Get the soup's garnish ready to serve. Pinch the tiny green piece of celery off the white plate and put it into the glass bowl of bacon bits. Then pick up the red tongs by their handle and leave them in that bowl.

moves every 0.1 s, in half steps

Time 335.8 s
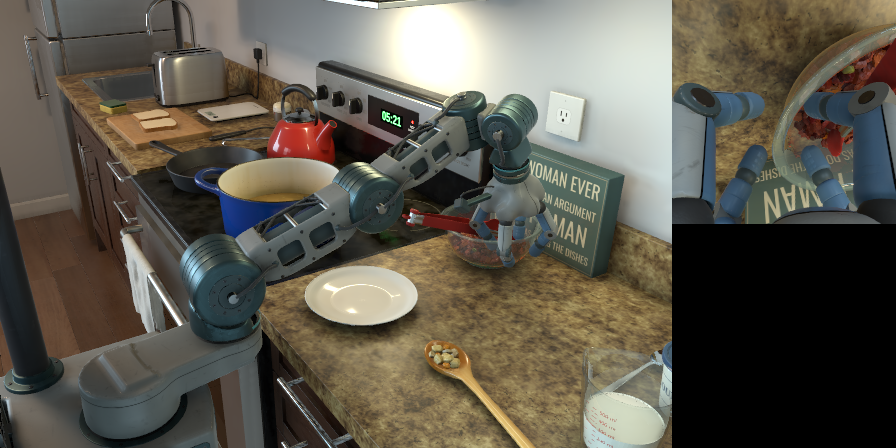C525 R579632509518596522542472586055t500463658i537500657m500537657r464500658e510599486

R494468493
R491458490
R489446486
R486438478
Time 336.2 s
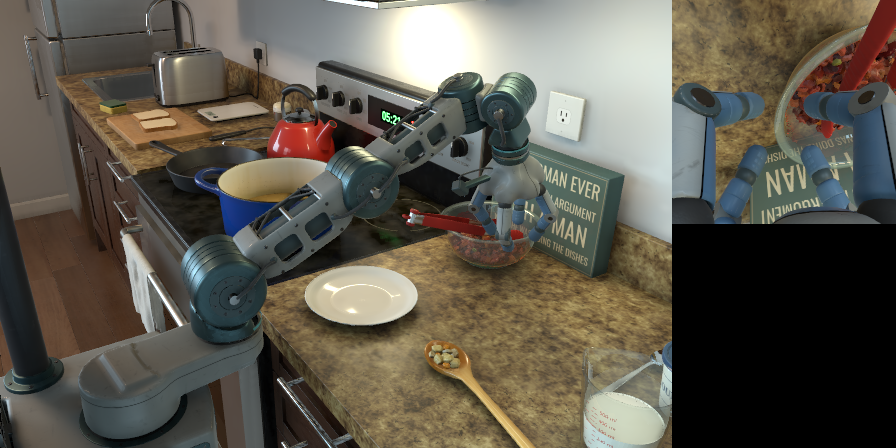C525 R577622506518596522542472586055t500463658i537500657m500537657r464500658e508591484

R479442464495500502500
R475452452490502502500
R471462441489502504500
R471470437489500506500
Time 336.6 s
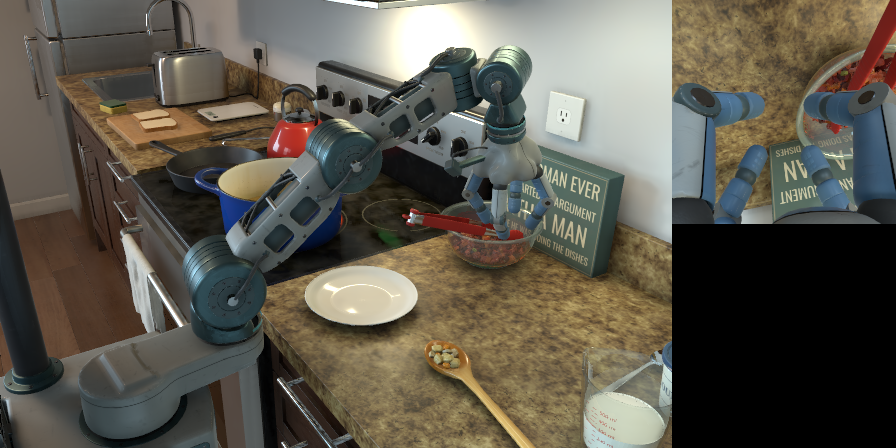C525 R571613495516597516543479588055t500463658i537500657m500537657r464500658e501578478

R471474437486500507500
R473476442487500505500
R478482455489500504500
R483488469494500504500
